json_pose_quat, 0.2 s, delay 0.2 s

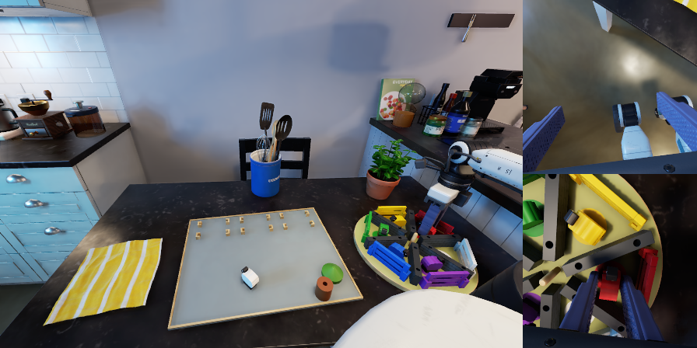R 147 -755 44, 0 0 -100, -18 -98 0, 31. L 396 194 200, 0 0 -100, 0 -100 0, 128. Base. Head -42 31. Camera 137 -60 525, 64 -57 -51, -67 -74 0
{"right": {"position": [0.147, -0.755, 0.044], "rotation": [0.000, 0.996, -0.091, 0.001], "gripper": 0.031}, "left": {"position": [0.396, 0.194, 0.200], "rotation": [0.001, 1.000, 0.000, 0.000], "gripper": 0.128}, "base": [0.000, 0.000, 0.000], "head": [-0.734, 0.540]}

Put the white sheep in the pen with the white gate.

{"right": {"position": [0.152, -0.747, 0.087]}}
